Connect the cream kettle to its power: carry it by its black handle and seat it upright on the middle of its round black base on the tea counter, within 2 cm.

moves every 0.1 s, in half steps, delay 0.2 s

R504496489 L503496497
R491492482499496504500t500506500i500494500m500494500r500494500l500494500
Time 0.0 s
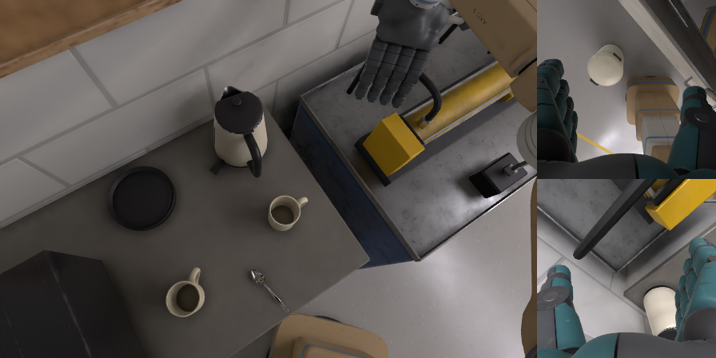C572 R576662374501600500477500403156t500404681i543593684m514593684r486593684l457593684e607596296 L410703125500600499521501598156t500597680i543407683m514407683r486407683l457407683e487655099

R467486471497490510500t500511500i500489500m500489500r500489500l500489500
R444486457495484515500t500511500i500489500m500489500r500489500l500489500
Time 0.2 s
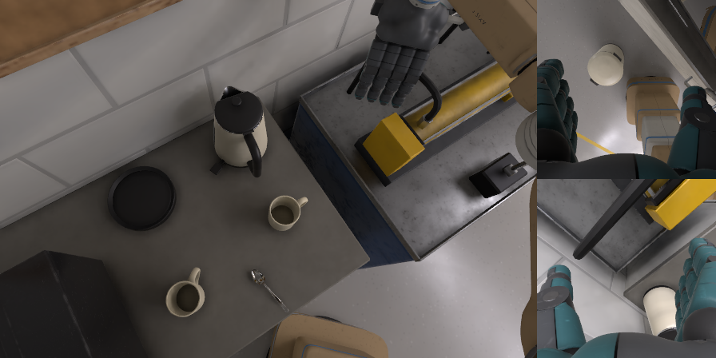C572 R574662373500600499479499402156t500405681i543592684m514592684r486592684l457592684e606596296 L410703125500600499521501598156t500597680i543407683m514407683r486407683l457407683e487655099

R429490446493478521500t500510499i500489500m500489500r500489500l500489500
R425500440489478528500t500509499i500489500m500489500r500489500l500489500
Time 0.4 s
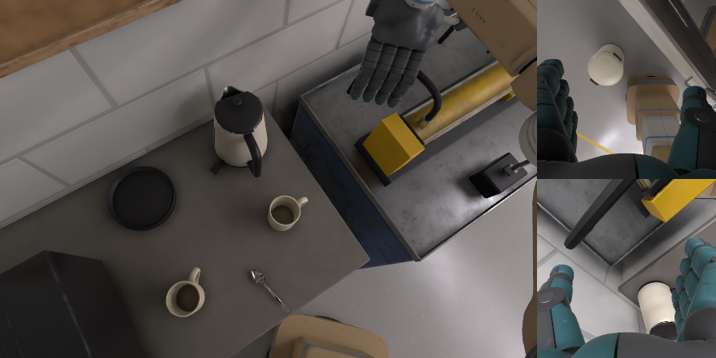C572 R568661370495600497484496401145t500412681i543583684m514583684r486583684l457583684e607593295 L410703125500600499521501598156t500597680i543407683m514407683r486407683l457407683e487654099

R429512440488482532500t500510499i500489499m500489499r500489499l500489499 L503498499
R435524439487484534500t500510499i500490499m500490499r500490499l500490499
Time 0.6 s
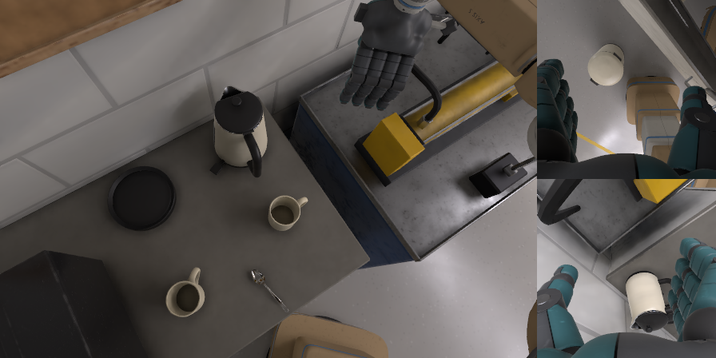C572 R558661364486599493493492401134t500417681i543577684m514577684r486577684l457577684e607592295 L410703125500600499521501598156t500597680i543407683m514407683r486407683l457407683e487654099

R440530437488486536500t500510500i500489500m500489500r500489500l500489500
R445534436488488538500t500511500i500488500m500488500r500488500l500488500
